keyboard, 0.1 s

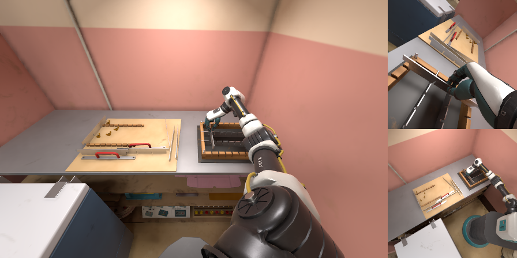R 113 521 634, -5 100 0, -100 -5 -2, 0, tips 15 40 125, 24 54 125, 6 53 126, -10 42 58, -22 41 52. Base. Head -45 38. Camera 630, 1 64 77, 100 -2 0

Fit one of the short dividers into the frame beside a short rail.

> a2 f4 s1 i1
